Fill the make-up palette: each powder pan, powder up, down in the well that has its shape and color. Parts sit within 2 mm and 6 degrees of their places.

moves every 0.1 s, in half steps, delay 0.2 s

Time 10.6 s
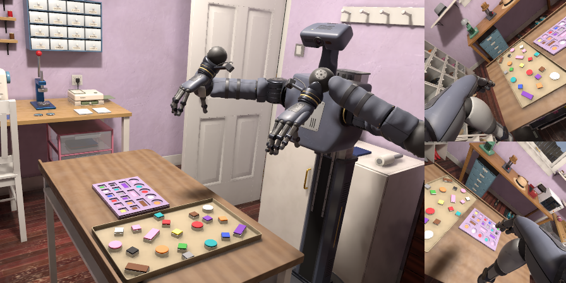C518 R489577574500600500419500441096t515488623i521606624m504606625r487607622l472604602e496567658 L562582507500600500581500559096t515512623i521394624m504394625r487393622l472396602e644561478

hold
B500500498
B500500493
B501500484
B501500476
R497500503 L497500503 B502500469
R498500504 B502500462
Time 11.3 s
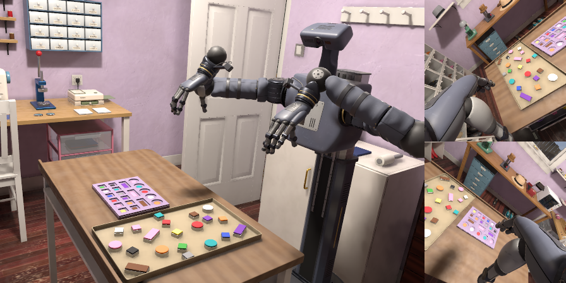C518 R488576577500600500418500443096t515488623i521606624m504606625r487607622l472604602e497567660 L558582508500600500582500557096t515512623i521394624m504394625r487393622l472396602e641561477

B502500455
B502500449
B503500443
B504500437
L498500501 B504500433
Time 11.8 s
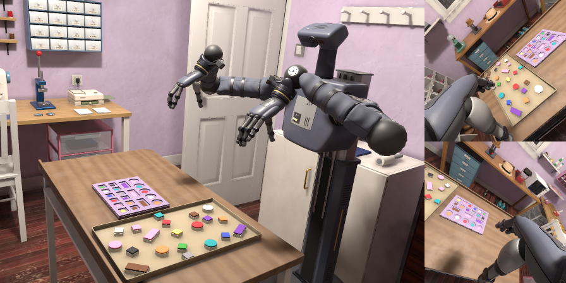C518 R483577600500600500409500458096t515488623i521606624m504606625r487607622l472604602e504567679 L540582521500600500591500542096t515512623i521394624m504394625r487393622l472396602e619561476

R500500503 B503500429
L500498503 B503500425
B504500421
B505500419
B504500417
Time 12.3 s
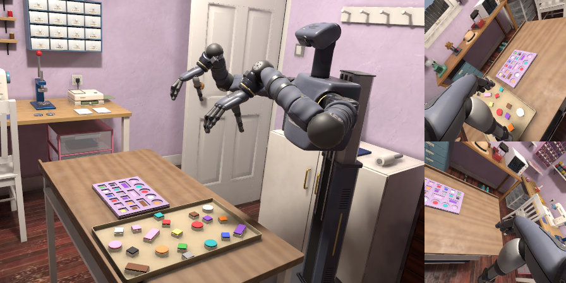C518 R482577638500600500401500483096t515488623i521606624m504606625r487607622l472604602e523567707 L516582546500600500599500517096t515512623i521394624m504394625r487393622l472396602e582561482

B504500416
B504500416
B505500416
B504500417
B504500419
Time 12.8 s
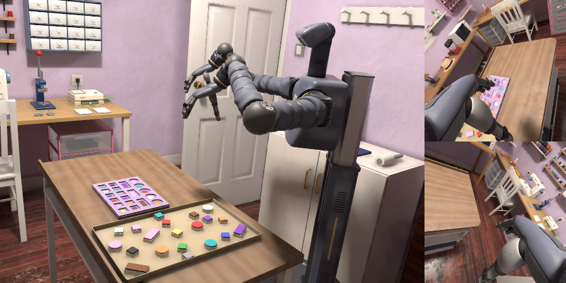C518 R496576684500600500402500518096t515488623i521606624m504606625r487607622l472604602e561567738 L497582586500600500598500483096t515512623i521394624m504394625r487393622l472396602e533561506

B504500422
B504500425
B504500429
B504500434
B503500439
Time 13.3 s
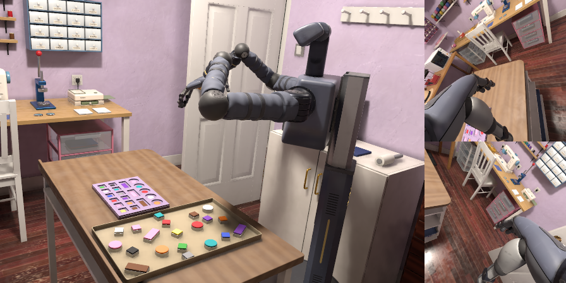C518 R516577715500600500410500543096t515488623i521606624m504606625r487607622l472604602e590567749 L492582620500600500590500457096t515512623i521394624m504394625r487393622l472396602e508561530

R499500498 B503500445
L500500497 B503500451
B502500458
B502500465
B502500472
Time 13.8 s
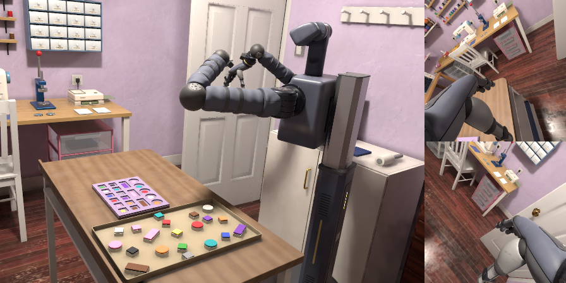C518 R538577735500600500421500561096t515488623i521606624m504606625r487607622l472604602e619567752 L494582648500600500579500439096t515512623i521394624m504394625r487393622l472396602e490561558

R499500498 L500500497 B501500479
B500500487
R497498497 B500500495
hold
R499500498 L497500497
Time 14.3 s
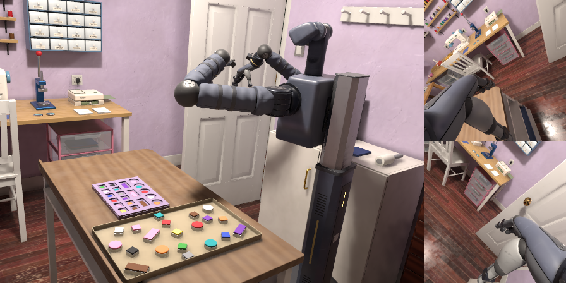C518 R548577742500600500426500567096t515488623i521606624m504606625r487607622l472604602e632567752 L497582658500600500574500433096t515512623i521394624m504394625r487393622l472396602e485561571

L499500498
hold
hold
hold
hold
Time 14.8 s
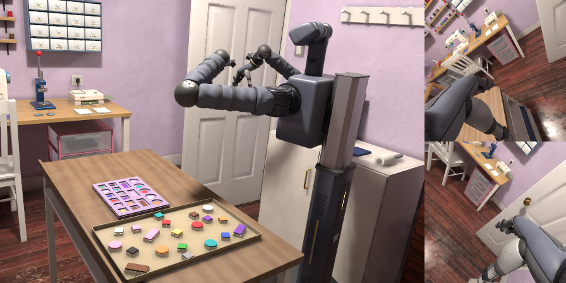C518 R548577742500600500426500567096t515488623i521606624m504606625r487607622l472604602e631567752 L496582658500600500574500433096t515512623i521394624m504394625r487393622l472396602e485561570

hold
Li498500500m500512501r500507501l500501501
Li496500500m500543488r500533498l502518507
Li495500500m501558464r502561474l505549500
Lm502543455r502554453l507562474
Li498500500m502519466r504530452l505542454
Lr502507474l503514461
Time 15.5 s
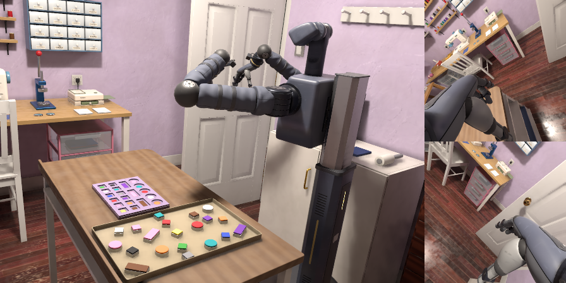C518 R547577742500600500426500567096t515488623i521606624m504606625r487607622l472604602e631567752 L496582657500600500574500433076t515512623i517395624m505447602r486445608l474433608e485561570

Lm500502493r500501492l501501482
Lm500500495r500500495l501500494
L497510490500496500500t500493501i500507501m500500497r500499495l501500496
L490528472500488500500t500488501i500511501
L479542447500480500500t500487501i500513501l500500499
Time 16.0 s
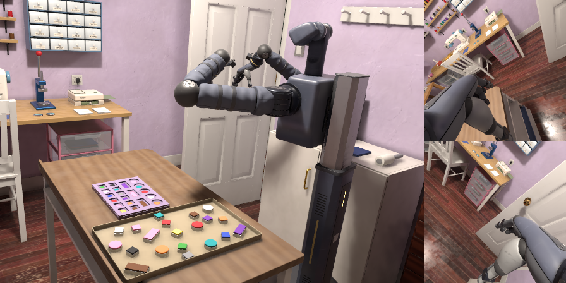C518 R547577742500600500426500567096t515488623i521606624m504606625r487607622l472604602e631567752 L496582657500600500574500433072t515512623i515395624m506456575r490460568l479461561e485561570

L467544420500474500500t500487500i500514500
L459538404500470500500t500487500i500514500
L458532400500470500500t500487500i500513500
L458528400500470500500t500487500i500512500
L461524400500470500500t500489500i500505500
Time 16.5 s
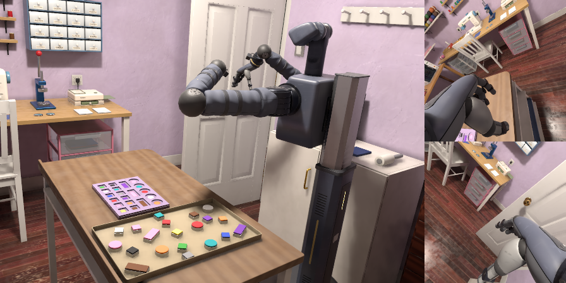C518 R547577741500600500426500567096t515488623i521606624m504606625r487607622l472604602e631567752 L488592639500600500587500451040t515491624i515417625m506456574r490460566l479461559e490564553

L464522397500470500500t500492500i500505500
L467522395498470501500t500498500i500504500
L468522394498468501500t500502500i500501500
L473520392499468498500t500495499i500506499m500500499e583484434
L476518393500470500500t500498500i500501500m499500500e588488440
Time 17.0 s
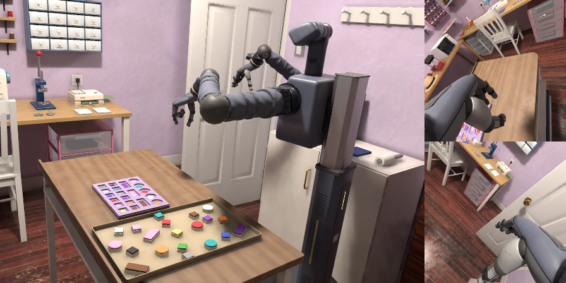C518 R547577742500600500426500567096t515488623i521606624m504606625r487607622l472604602e631567752 L478599611500600500597500477022t515479624i516428625m506456574r490460566l479461559e509562527

L480520392500470500500t500495499i500505499m500500499
L486520389500470500500t500501500i500499500m500500501
L491520390500468500500
L494520390498468501500i499498501
L498522392498470501500e579492479
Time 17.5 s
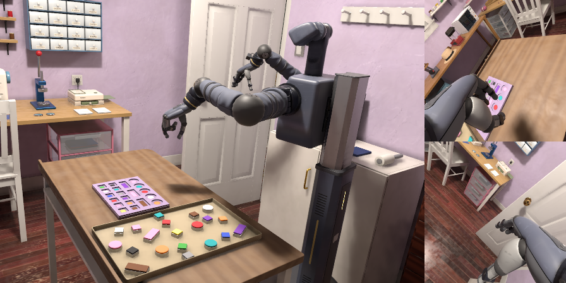C518 R547577742500600500426500567096t515488623i521606624m504606625r487607622l472604602e631567752 L472604581500600501600500506018t515476624i516430625m506457574r490460566l479461559e533558511

L503524391500470500500e575498484
L507524390500470500500
L513524390499470498500
L517526392499468498500
L520528392498468501500
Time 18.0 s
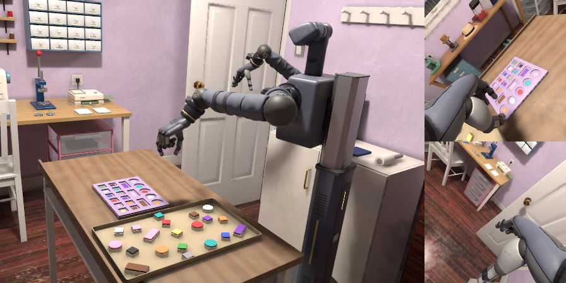C518 R547577741500600500426500567096t515488623i521606624m504606625r487607622l472604602e631567752 L473611551500600501594500535020t515477624i515428626m506457575r490460566l479461559e555555505

L524530394498470501500e555504501
L525532396500470500500e548508501
L526536397500470500500e541510502
L529542400500470500500e538510502
L531548403499470498500e530514501
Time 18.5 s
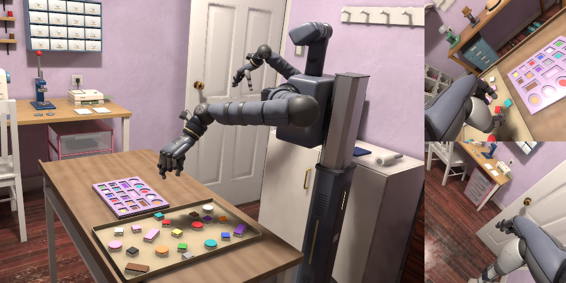C518 R548577742500600500426500567096t515488623i521606624m504606625r487607622l472604602e631567752 L479619522500600501580500560020t515477624i515428626m506457575r490460566l479461559e571554505

L530554408497468500500
L526566416498468501500e504512499
L520570431500472500500e480490498
L513566453499478498500e466484497
L505554475497484500500e466496497
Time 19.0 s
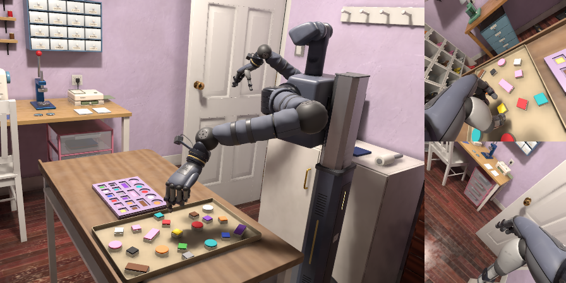C518 R548577742500600500426500567096t515488623i521606624m504606625r487607622l472604602e631567752 L486635497500600501559500580020t515477624i515428626m506457575r490460566l479461559e577558505

L501534492498492501500e473498499
L502516499e484494500
Le497496500
hold
hold
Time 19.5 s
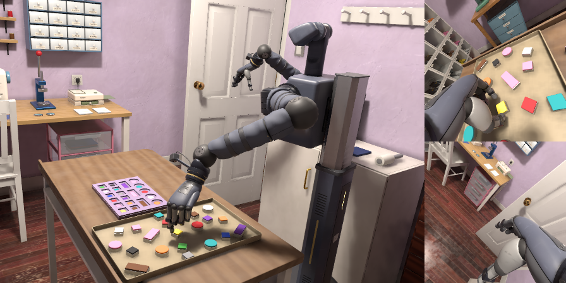C518 R547577742500600500426500567096t515488623i521606624m504606625r487607622l472604602e631567752 L488645492500600500551500586020t515477624i515428626m506457575r490460566l479461559e570556505

L498500501
hold
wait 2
L498500501
hold
hold
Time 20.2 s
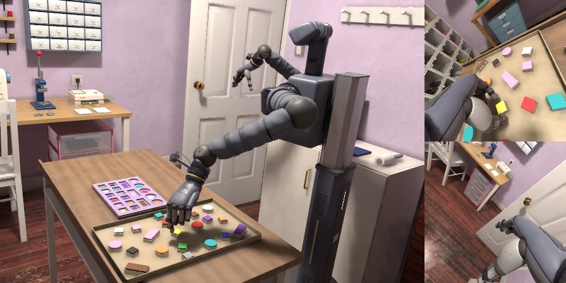C518 R548577742500600500426500567096t515488623i521606624m504606625r487607622l472604602e631567752 L488645492500600500551500586020t515477624i515428626m506457575r490460566l479461559e570556505

hold
L502512499
L503522497500502500500
L503522497
L502514499
hold
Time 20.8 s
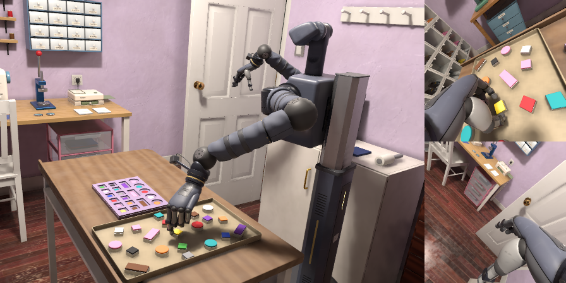C518 R548577742500600500426500567096t515488623i521606624m504606625r487607622l472604602e631567752 L488647492500600500552500585020t515477624i515428626m506457575r490460566l479461559e569557504

hold
hold
hold
L502500499
hold
L502500499
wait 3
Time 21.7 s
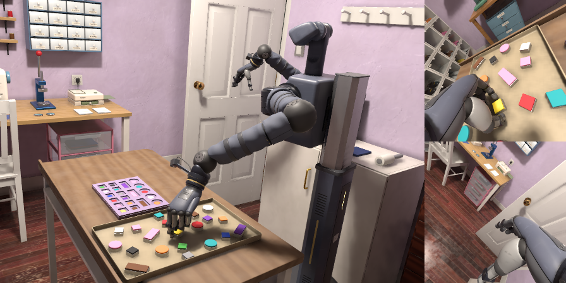C518 R547577742500600500426500567096t515488623i521606624m504606625r487607622l472604602e631567752 L488649492500600500552500585020t515477624i515428626m506457575r490460566l479461559e569558504

Lt500496501i500506500
hold
Lt500495500i500506500
Lt500494500i501506500
Lt500494500i501506500
Lt500497499i500505499m500500499
Lt501493497i501508497m500500498r500500498l500499499
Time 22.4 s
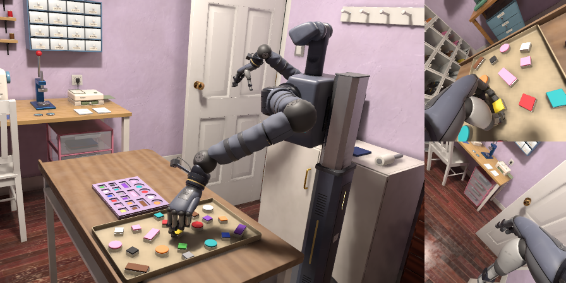C518 R547577742500600500426500567096t515488623i521606624m504606625r487607622l472604602e631567752 L488649492500600500552500585013t515473625i515434626m506457575r490460566l479461559e569558504

Lt501488496i502512496m500500497r500500497l501500497
L500492500m500500497l501500497
L500474500t501487497i501511497m500500497r500500497l501500497
L491462505500504500500m500500497r500500497
L473460515500508500500m500500497l500500498
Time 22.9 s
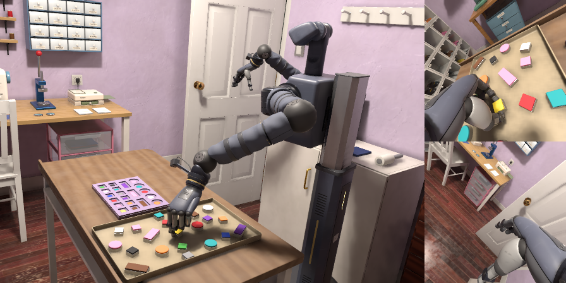C518 R547577741500600500426500567096t515488623i521606624m504606625r487607622l472604602e631567752 L488649492500600500552500585011t515472624i516436626m506456572r490460563l479461557e569557504

L451466528500514500500t501488497m500500497r500500497l500500498
L431472539500518500500
L419480547500520500500m500500497r500499497l500499498
L415486551500520500500e433510504
L415492551500520500500m500500497l500499498e434518505
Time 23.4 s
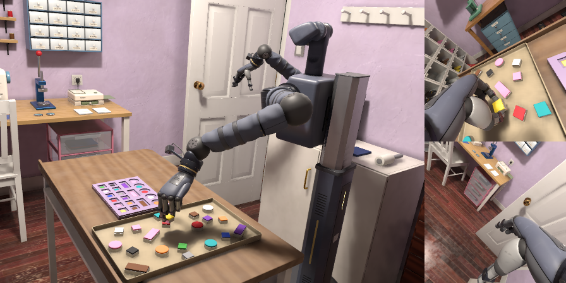C518 R548577742500600500426500567096t515488623i521606624m504606625r487607622l472604602e631567752 L478639497500600500560500580011t515472624i515436626m506456567r491460559l479461554e564553505

L416496549500520500500r499499499
L415500551500520500500
L415506551500520500500m500499499r499499499l500499499
L422510544501518502500
L440516534500514503500
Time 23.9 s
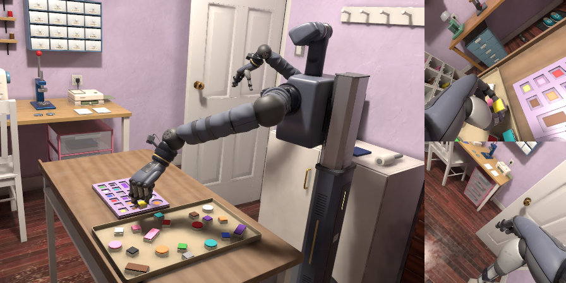C518 R548577741500600500426500567096t515488623i521606624m504606625r487607622l472604602e631567752 L455637511501600500574500567011t515472624i515436626m506456564r490459557l479459551e545556507

L463518521498510501500r500499499
L485516510
L498512501
L502508499
L502506499
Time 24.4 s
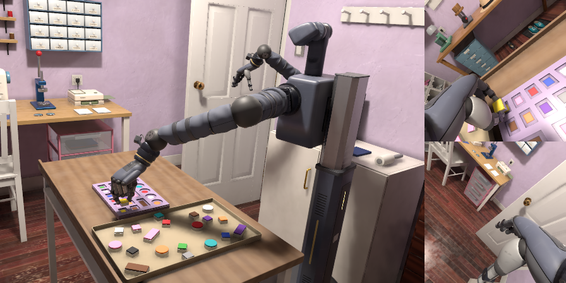C518 R547577742500600500426500567096t515488623i521606624m504606625r487607622l472604602e631567752 L441642519501600500581500558012t515472624i515436626m506455563r490458556l478458551e532559512

L500502500
hold
hold
hold
L500508500
L499514498
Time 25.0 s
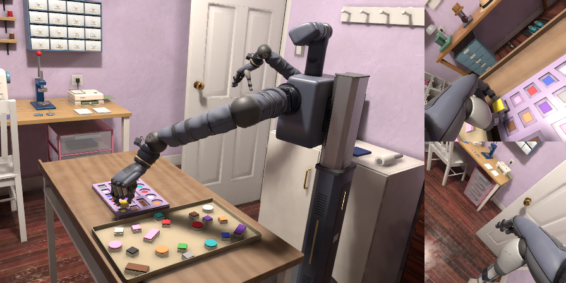C518 R547577742500600500426500567096t515488623i521606624m504606625r487607622l472604602e631567752 L441643519500600500581500558012t515472624i515436626m506455563r490457556l478458551e531559512

L499514498
L500510500
L500510500
L500510500
hold
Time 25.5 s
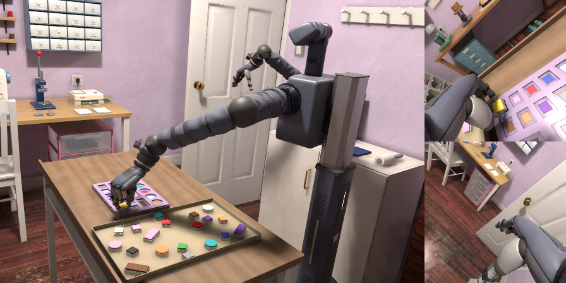C518 R547577742500600500426500567096t515488623i521606624m504606625r487607622l472604602e631567752 L441646519500600500581500558012t515472624i515436626m506455563r490457556l478458551e530560512

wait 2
L502500499t500494499i501506499
L502498499t500499500i500500501
Lt500501500i500499500
L500496500t500503500i500498500
L500492500t500504500i500497499
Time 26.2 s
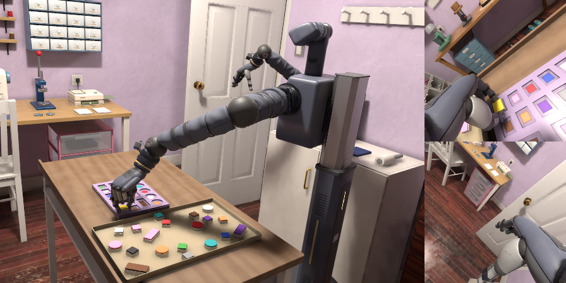C518 R547577742500600500426500567096t515488623i521606624m504606625r487607622l472604602e631567752 L441647519500600500581500558013t515473625i515434627m506455563r490457556l478458551e530560513

L500486500t500505500i500494499m500500502r500501502l500501501e509506495
L501474502t500503500m500501505r500503503l500502505
L503466497t500501500i500497500m500500506r500502506l500501504
L513468481500504500500m500500506r500501504l501502504
L523478462500508500500m500500506l501501504
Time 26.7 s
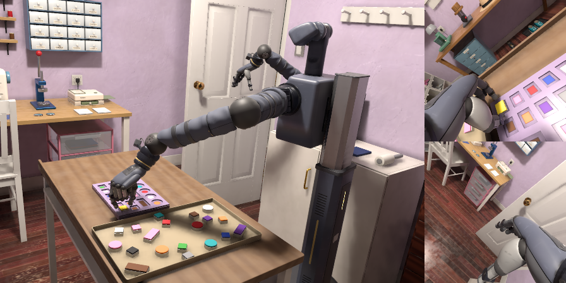C518 R547577742500600500426500567096t515488623i521606624m504606625r487607622l472604602e631567752 L441643519500600500581500558021t515478624i515429625m506456565r490459558l478460552e531560512

L536488444500510500500m500501504r500500502l501501504
L545496429500512500500m500500502r500500502l500499503
L548504423501512502500m500500501r500500502l500500502
L546510427501512502500r500500502e548492489
L538520442500510500500m500500501r500500502e530500493
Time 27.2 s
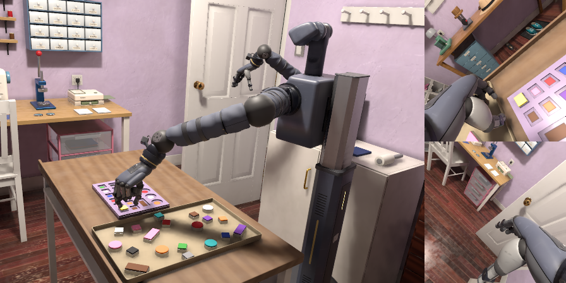C518 R547577742500600500426500567096t515488623i521606624m504606625r487607622l472604602e631567752 L448638507500600499585500552021t515478624i515428625m506457573r490460563l479461559e542556508

L525526461500508500500r500500502e513502497
L512524480e504504499
L505518493
hold
L498502501
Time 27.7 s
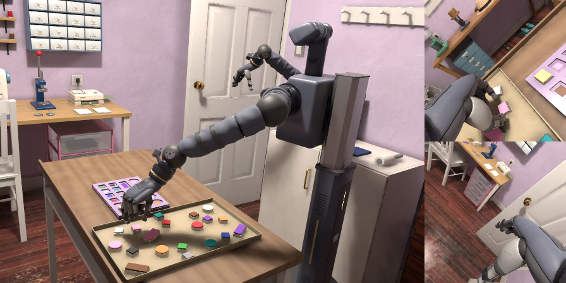C518 R547577742500600500426500567096t515488623i521606624m504606625r487607622l472604602e631567752 L457644494500600500589500545021t515478624i515428625m507456574r490460566l478461560e549556506

hold
hold
L500514500
L500524500
L500522500
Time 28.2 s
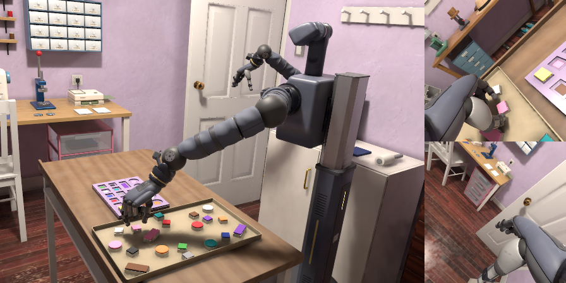C518 R547577742500600500426500567096t515488623i521606624m504606625r487607622l472604602e631567752 L457645494500600500589500545021t515478624i515428625m507456574r490460566l478461560e549556506

L500514500
hold
hold
hold
Lt500495500i500505500
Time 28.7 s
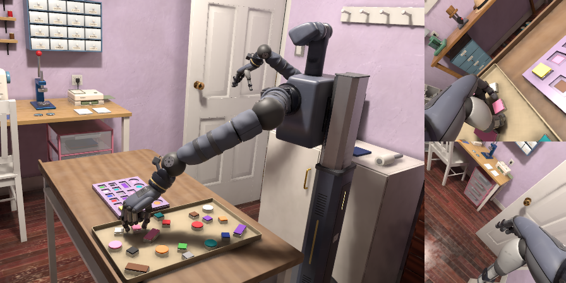C518 R547577742500600500426500567096t515488623i521606624m504606625r487607622l472604602e631567752 L457649494500600500589500545021t515478624i515428625m507456574r490460566l478461560e547558506

hold
Lt500495500i500506500
Lt500495500i500506500
Lt500495500i500506500
Lt500498499i500503499
Lt500494498i501507498m500500499r500500499l501499498
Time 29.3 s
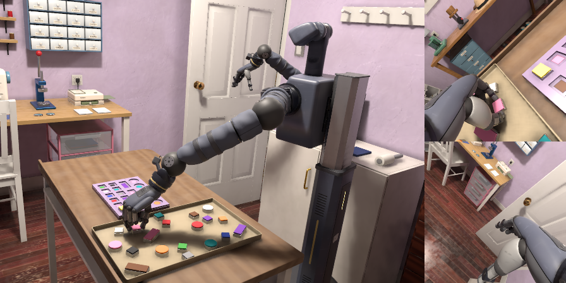C518 R547577742500600500426500567096t515488623i521606624m504606625r487607622l472604602e631567752 L457649494500600500589500545013t515473625i515434626m507456574r490460566l478461560e547558506

Lt501489497i502511497m500500497r500500497
L500492500t501488497i502511497l501500497
L500476500t501487497i502512497m500500497r500500497l501500497
L496462508m500500497r500500497
L487460522500496500500m500500497r500500497l500500498
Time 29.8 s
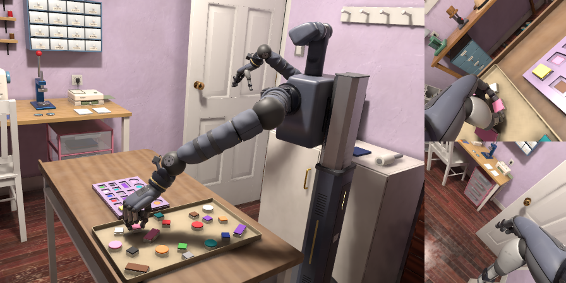C518 R547577741500600500426500567096t515488623i521606624m504606625r487607622l472604602e631567752 L457648494500600500589500545011t515472624i516435626m507456571r490460563l479461557e547558506

L472464542500494500500t501488497m500500497r500500497l500500498
L460472562500492500500
L454482573500490497500m500500497r500499497l500499498
L451490575500490500500e451518513
L450496578500492500500m500500497l500499498
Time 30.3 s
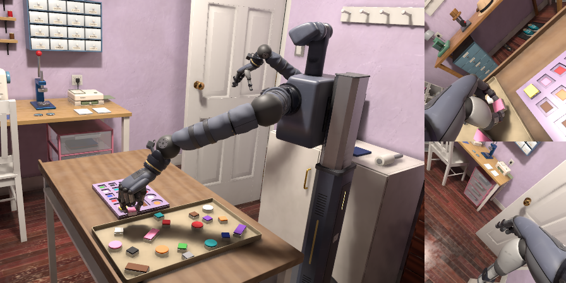C518 R548577742500600500426500567096t515488623i521606624m504606625r487607622l472604602e631567752 L450639504500600500587500550011t515471624i516435626m507456567r490460559l479461554e545556507

L450500578500492500500
L457508567500492500500m500499498r500499499l500499499
L464514554500492500500
L477518535
L492518515500498500500t502488497r499499499
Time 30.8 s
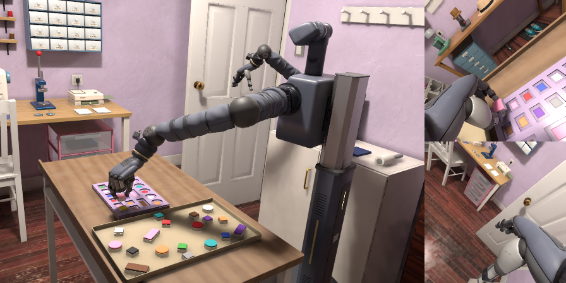C518 R547577742500600500426500567096t515488623i521606624m504606625r487607622l472604602e631567752 L438639524500600500583500556011t515471624i516435626m507456563r490459557l478459552e530560512

L500512500
L502508499
hold
L500502500
L500500500
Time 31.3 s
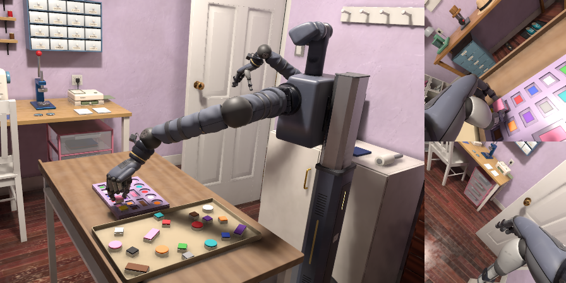C518 R548577741500600500426500567096t515488623i521606624m504606625r487607622l472604602e631567752 L436643527500600500582500558011t516471624i516435626m507455563r490458556l478459551e525561515

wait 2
L500506500
L500514500500498500500
L500514500
L500510500
L500510500
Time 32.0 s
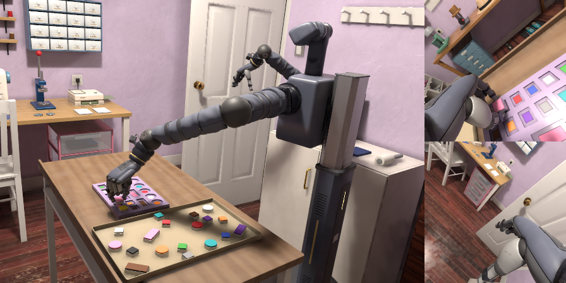C518 R548577742500600500426500567096t515488623i521606624m504606625r487607622l472604602e631567752 L435644527500600500581500558011t516471624i516435626m507455563r490458556l478459551e524561515

L500510500
hold
hold
hold
Lt500494499i500506499
